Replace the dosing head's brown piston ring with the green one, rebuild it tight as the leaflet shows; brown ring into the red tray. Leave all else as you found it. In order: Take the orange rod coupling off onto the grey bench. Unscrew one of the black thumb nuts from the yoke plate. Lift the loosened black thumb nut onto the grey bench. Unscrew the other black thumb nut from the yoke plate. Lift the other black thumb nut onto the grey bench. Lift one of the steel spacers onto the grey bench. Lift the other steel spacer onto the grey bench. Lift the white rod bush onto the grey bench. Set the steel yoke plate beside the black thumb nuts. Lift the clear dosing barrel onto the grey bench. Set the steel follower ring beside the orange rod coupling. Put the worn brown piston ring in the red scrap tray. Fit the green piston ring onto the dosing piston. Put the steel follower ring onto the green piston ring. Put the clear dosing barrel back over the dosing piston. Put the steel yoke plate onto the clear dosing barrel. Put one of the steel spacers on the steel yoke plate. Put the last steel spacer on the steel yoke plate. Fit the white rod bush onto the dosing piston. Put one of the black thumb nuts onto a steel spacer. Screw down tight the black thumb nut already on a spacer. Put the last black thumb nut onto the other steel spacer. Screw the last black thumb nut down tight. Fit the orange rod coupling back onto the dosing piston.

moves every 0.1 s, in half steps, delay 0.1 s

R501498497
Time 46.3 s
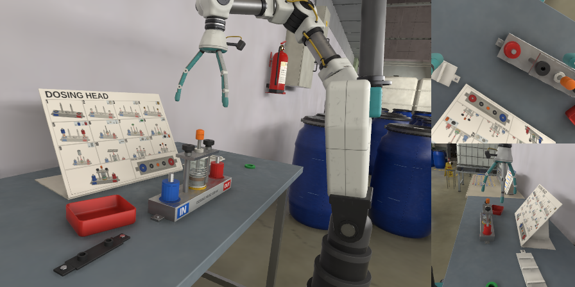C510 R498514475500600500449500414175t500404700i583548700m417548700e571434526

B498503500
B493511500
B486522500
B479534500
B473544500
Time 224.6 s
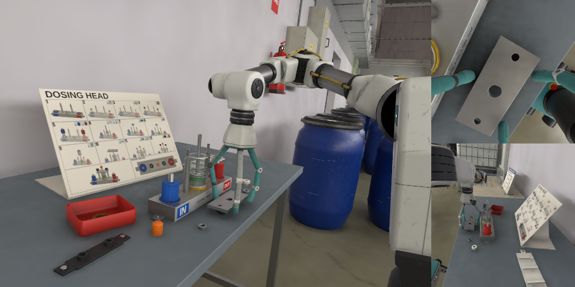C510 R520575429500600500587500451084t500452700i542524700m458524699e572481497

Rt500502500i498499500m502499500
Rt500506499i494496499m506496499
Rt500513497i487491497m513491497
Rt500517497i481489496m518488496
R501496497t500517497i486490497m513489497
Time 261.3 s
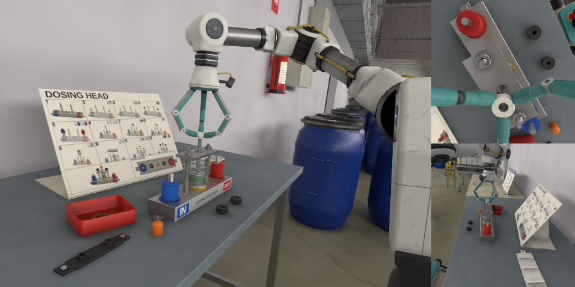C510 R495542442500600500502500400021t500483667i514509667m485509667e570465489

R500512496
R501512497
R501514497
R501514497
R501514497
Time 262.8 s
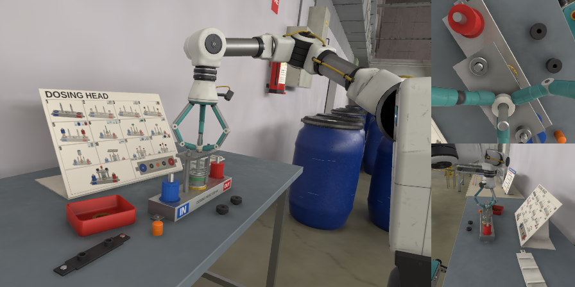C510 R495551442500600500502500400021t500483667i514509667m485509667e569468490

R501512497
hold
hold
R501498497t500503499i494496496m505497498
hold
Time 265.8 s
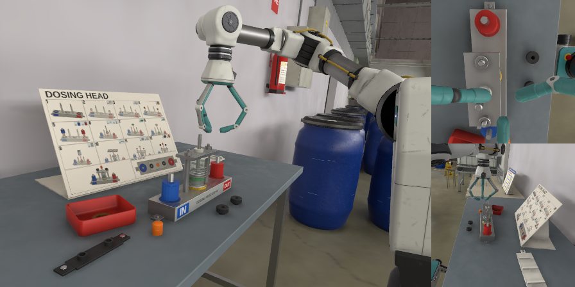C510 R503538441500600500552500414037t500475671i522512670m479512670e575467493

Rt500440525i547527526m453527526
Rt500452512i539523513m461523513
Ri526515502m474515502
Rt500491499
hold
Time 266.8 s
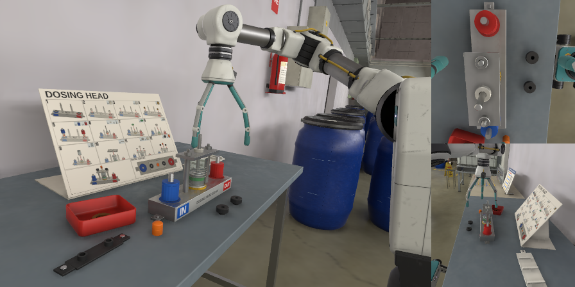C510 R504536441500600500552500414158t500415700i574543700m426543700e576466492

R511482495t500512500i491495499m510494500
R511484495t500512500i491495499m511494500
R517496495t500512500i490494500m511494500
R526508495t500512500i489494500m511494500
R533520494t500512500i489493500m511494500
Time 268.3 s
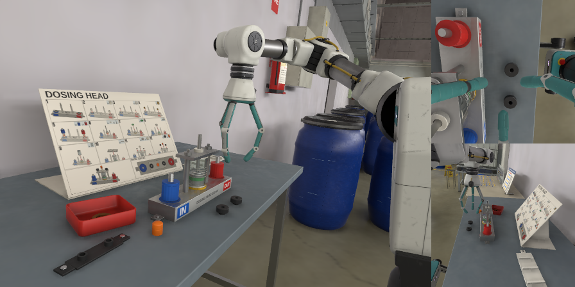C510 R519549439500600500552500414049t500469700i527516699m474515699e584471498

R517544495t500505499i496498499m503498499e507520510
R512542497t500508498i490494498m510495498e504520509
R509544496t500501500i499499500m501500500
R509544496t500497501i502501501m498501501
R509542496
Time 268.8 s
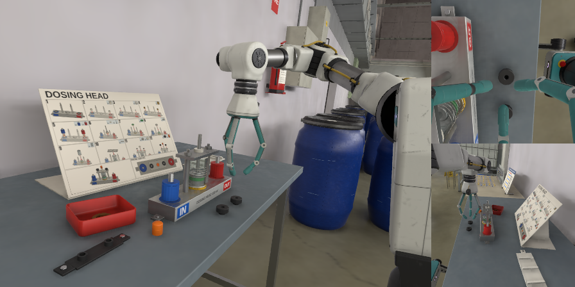C510 R521559439500600500552500414040t500474699i523513699m478513699e585474500

R507536497
R505530498
R503524497
R501520497
R501520497
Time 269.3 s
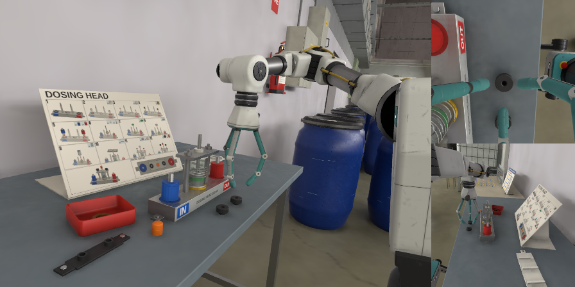C510 R522565439500600500552500414043t500472700i524514699m476514699e584477500

R501518497
R501512497
hold
hold
hold
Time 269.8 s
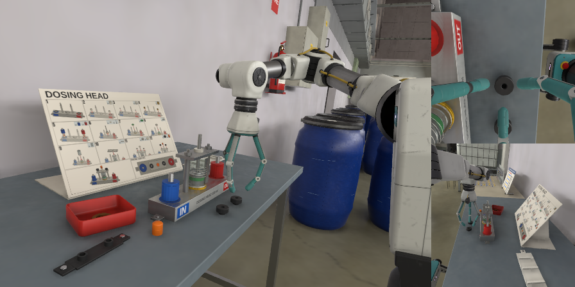C510 R522568439500600500552500414043t500472700i524514699m476514699e583478501

R501512497
R500524496
R500538496
R500542496
R501536497
R501528497e500508504
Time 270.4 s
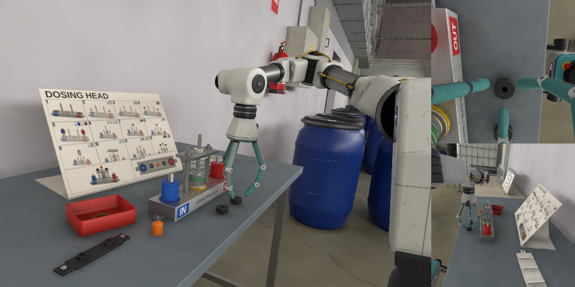C510 R522573439500600500552500414043t500472700i524514699m476514699e582481501

Re502504504
hold
R501500497
hold
hold
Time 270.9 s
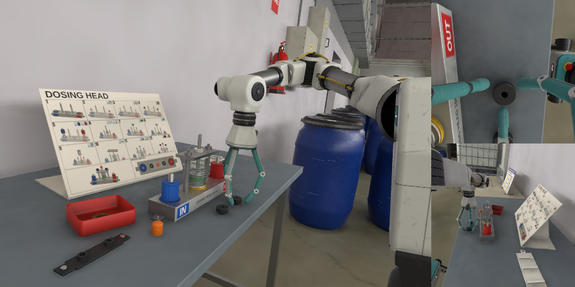C510 R522576439500600500552500414043t500472700i524514699m476514699e581482501

hold
Rt500503500i498499500m502499500
R501498497t500505500i496498500m504498500
Rt500505500
Rt500505500i496498500m504498500
Rt500505500i496498500m504498500
Rt500505500i496498500m504498500
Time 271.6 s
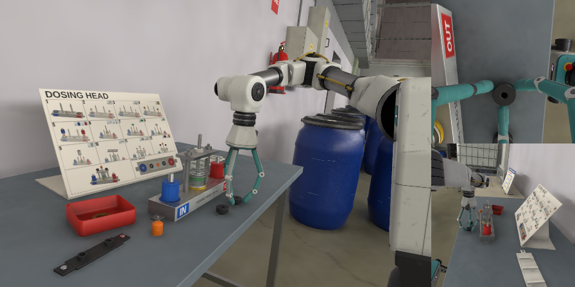C510 R522576439500600500552500414031t500479700i520512699m481511699e581482501

Rt500505500i496497500m504498500
Rt500504499i496497499m504497499
Rt500508497i489493496m511493496
Rt500513495i483490493m517490493
R501494497t500513495i483490493m518490493
R501474497
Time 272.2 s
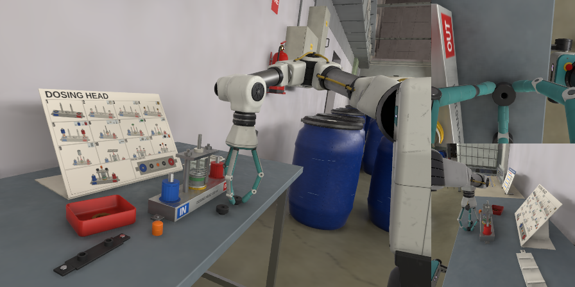C510 R522577439500600500552500414026t500482699i517510699m483510699e581482501

R501446497m517490494
R499406498500496500500
R497376499500484500500
R491372504500452500500e526462495
R484386507500414500500e517470495
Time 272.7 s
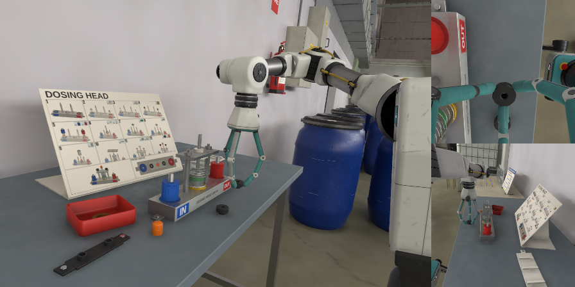C510 R522562439500600500556500417026t500482699i517510699m483510699e584477501

R477412512499384498500
R473434514499370498500
R474450516500364500500
R474460516500362500500e493514503
R474466516501360502500e493516503
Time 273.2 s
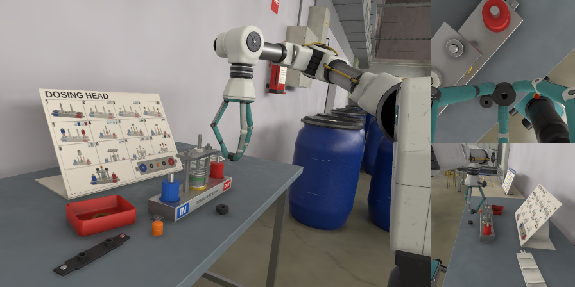C510 R517547442500600499598500481026t500482699i517510699m483510699e585475500

R474468516503360501500e487516501
R473472514501360502500e487518501
R474472516502360499500e487514501
R474472516500360500500e487514499
R474472516500360500500e485518500
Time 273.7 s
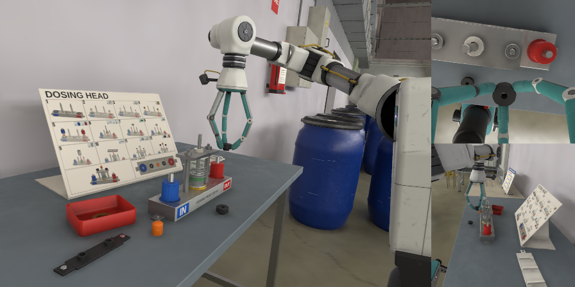C510 R512541446500600500571500570026t500482699i517510699m483510699e582477500

R474474516500360500500e485518500
R474472516501362502500e487514499
R474474516501362502500e486514498
R473472514500360500500e481514497
R472474517502360499500e481512497
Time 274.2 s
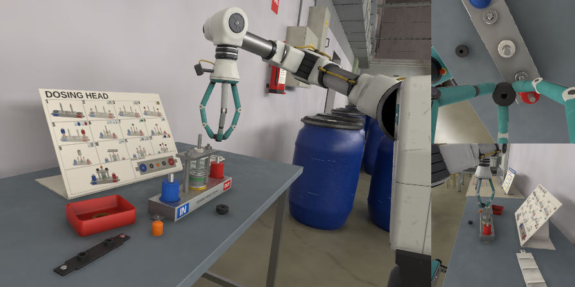C510 R506535450500600500474500597026t500482699i517510699m483510699e578480499

R472474515502360499500e480508494
R475480513501362502500
R477494512500370500500
R482516510500404500500t500511497i483490494m518491493
R489536505502442499500
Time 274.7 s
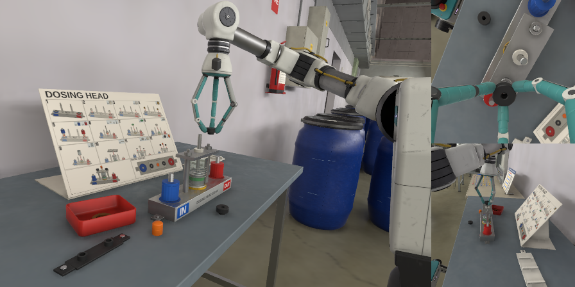C510 R501532453500600500411500545026t500482699i517510699m483510699e575482498

R496532500
R499520498
hold
hold
hold
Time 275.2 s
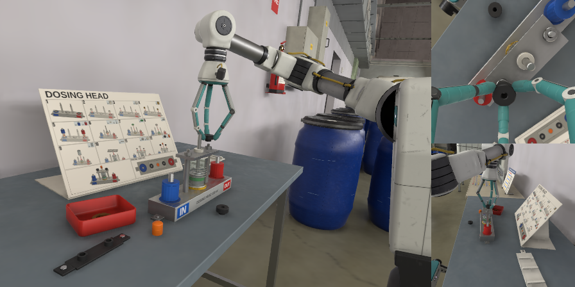C510 R500537454500600500404500529026t500482699i517510699m483510699e573485499

R503498497
R505500496
R506502493
R506506493
R504508494
R503510497
R501510497498500501500i482491494m517490494
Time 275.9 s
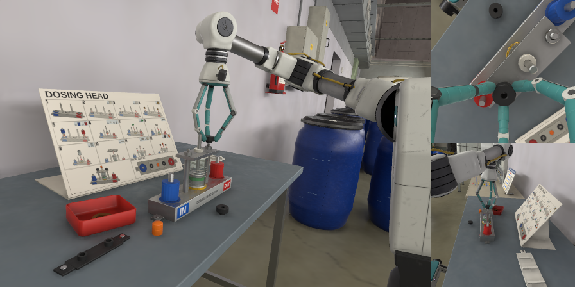C510 R501538453500600501404500529026t500482699i517510699m483510699e574486499

R501508497
hold
hold
R501500497500544500500
R501500497500588500500e504492500
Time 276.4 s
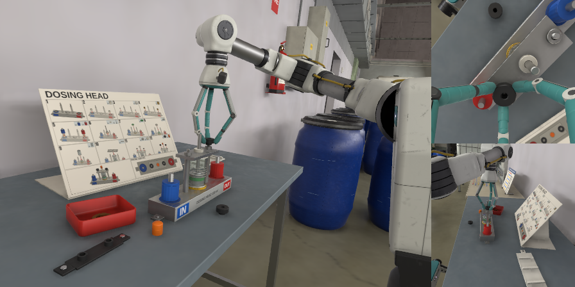C510 R501540453500600500405500530026t500482699i517511699m483510699e574487500

R501500497500626500500
R501500497500640500500
R501500497500644500500e508482499
R501500497500646500500
R501500497500646500500
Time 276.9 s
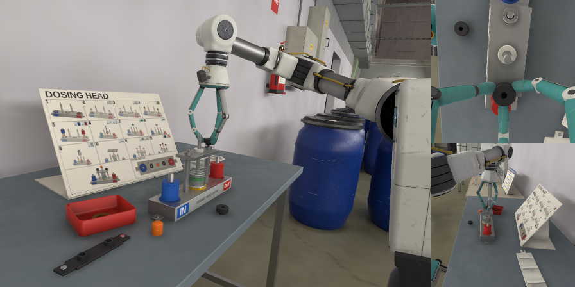C510 R501540453500600500459500591026t500482699i518510699m484510699e575483499

R502500499500646500500
R500500500499646498500e509486500
R500500500497646499500i481493493m516490494
R503500501496646500500
R503498501492646501500
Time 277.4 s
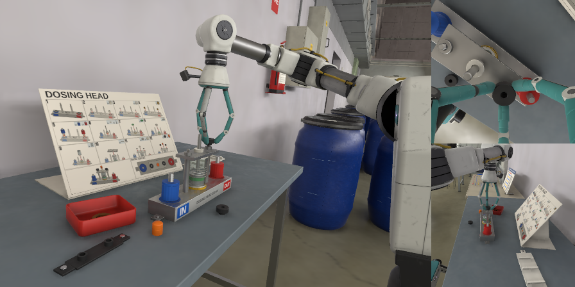C510 R501540453500600499546501589026t500482699i518509699m484510699e576481499

R503498501491646500500e522490506
R503498501493646499500
R502498499494646496500
R502498499496646495500
R502498499495646493500e509480496
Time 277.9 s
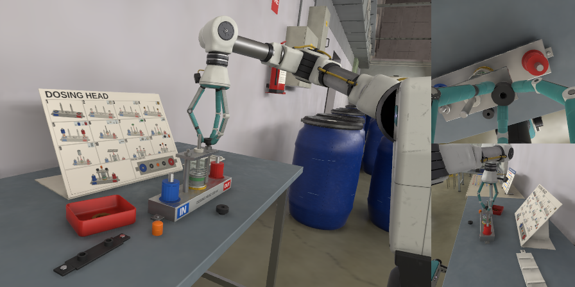C510 R500540454498600496600503509026t500481699i517510698m483509699e580478499

R501498497497646493500t500513496i484493494
R501498497497646493500
R501498497497644493500
R501498497497644493500e509480496
R501498497497644493500
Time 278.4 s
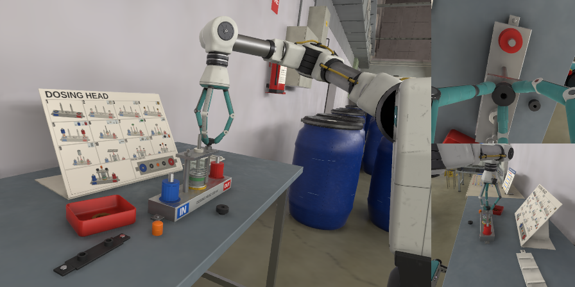C510 R500540454498600495553497415026t500482699i517510698m483510699e581473498

R501498497497646493500
R500498496498646495500t500511497i483491494m518490493e508476492
R501498497496646495500
R500498496498638495500
R501498497496600495500
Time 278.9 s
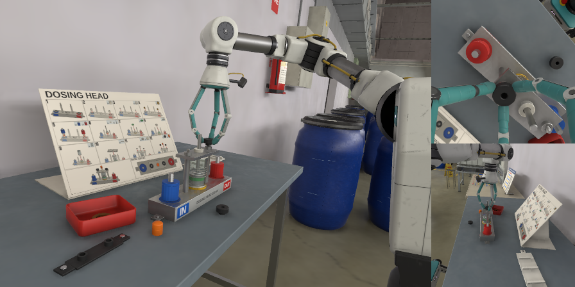C510 R501540454497600496466495406026t500482699i517510699m483510699e582469496

R499498498497558497500
hold
hold
hold
hold
